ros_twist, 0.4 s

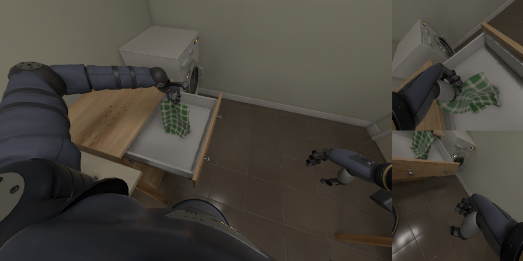R 365 -307 953, 0 0 -100, 86 51 0, 40, tips 14 19 124, 21 74 125, 4 75 125, -12 75 122, -28 77 109. L 586 291 873, -12 0 -99, -99 -4 12, 0, tips 17 -46 121, 23 -61 126, 4 -60 125, -13 -55 122, -28 -56 110. Base. Head 18 55. Camera 119 22 1371, 55 18 -82, 31 -95 0

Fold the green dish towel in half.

right_twist: {linear: {x: 0.000, y: 0.000, z: 0.000}, angular: {x: 0.00, y: 0.00, z: 0.00}}
right_gripper: {position: 0.040}
right_thumb: {thumb_x: 0.000, thumb_y: 0.000, thumb_z: 0.000}
right_index: {index_x: 0.000, index_y: 0.000, index_z: 0.000}
right_middle: {middle_x: 0.000, middle_y: 0.000, middle_z: 0.000}
right_ring: {ring_x: 0.000, ring_y: 0.000, ring_z: 0.000}
right_little: {little_x: 0.000, little_y: 0.000, little_z: 0.000}
left_twist: {linear: {x: 0.043, y: -0.002, z: -0.033}, angular: {x: -0.01, y: 0.04, z: -0.04}}
left_gripper: {position: 0.000}
left_thumb: {thumb_x: 0.000, thumb_y: 0.000, thumb_z: 0.000}
left_index: {index_x: 0.000, index_y: 0.000, index_z: 0.000}
left_middle: {middle_x: 0.000, middle_y: 0.000, middle_z: 0.000}
left_ring: {ring_x: 0.000, ring_y: 0.000, ring_z: 0.000}
left_little: {little_x: 0.000, little_y: 0.000, little_z: 0.000}
cmd_vel: {linear: {x: 0.000, y: 0.000}, angular: {z: 0.000}}
head: {pan: 0.00, tilt: 0.00}
